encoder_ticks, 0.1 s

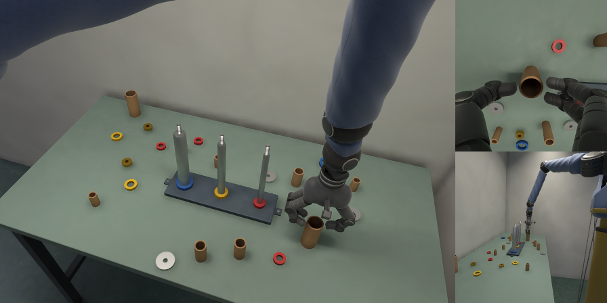R joints 54 123 -134 100 -15 9 35, -135 -875 98, 0 1 -100, 87 50 0, 48, tips 0 -36 159, 15 34 160, -15 34 160. Torso joints 848. Base. Camera -330 -358 859, 51 -49 -71, -68 -74 2
2665,3453,526,3184,1880,2153,2443,48,0,-36,159,15,34,160,-15,34,160,848,0,0,2048

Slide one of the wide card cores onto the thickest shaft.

2690,3444,504,3173,1879,2146,2440,48,0,-36,159,15,35,160,-15,35,160,848,0,0,2048
